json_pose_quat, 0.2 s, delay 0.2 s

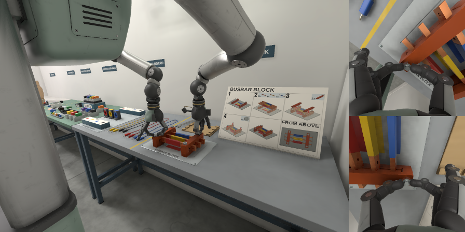R 525 -85 61, 5 1 -100, 99 16 5, 11, tips 0 -15 129, 23 86 142, 0 13 131, -23 86 142. L 382 97 60, -2 4 -100, 65 -76 -4, 11, tips 0 16 129, 23 -85 142, 0 -13 131, -23 -88 141. Base. Camera -135 -450 387, 75 60 -29, 61 -79 -7
{"right": {"position": [0.525, -0.085, 0.061], "rotation": [0.017, 0.649, 0.761, 0.020], "gripper": 0.011, "thumb": [0.000, -0.015, 0.129], "index": [0.023, 0.086, 0.142], "middle": [0.000, 0.013, 0.131], "ring": [-0.023, 0.086, 0.142]}, "left": {"position": [0.382, 0.097, 0.060], "rotation": [0.022, -0.937, -0.349, 0.004], "gripper": 0.011, "thumb": [0.000, 0.016, 0.129], "index": [0.023, -0.085, 0.142], "middle": [0.000, -0.013, 0.131], "ring": [-0.023, -0.088, 0.141]}, "base": [0.000, 0.000, 0.000]}

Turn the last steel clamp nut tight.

{"right": {"position": [0.525, -0.085, 0.060], "rotation": [0.017, 0.703, 0.711, 0.018], "gripper": 0.000, "thumb": [0.000, 0.008, 0.110], "index": [0.023, 0.079, 0.145], "middle": [0.000, -0.023, 0.098], "ring": [-0.023, 0.080, 0.145]}, "left": {"position": [0.382, 0.097, 0.059], "rotation": [0.022, -0.960, -0.280, 0.003], "gripper": 0.000, "thumb": [0.000, -0.007, 0.111], "index": [0.023, -0.079, 0.145], "middle": [0.000, 0.022, 0.098], "ring": [-0.023, -0.087, 0.141]}}
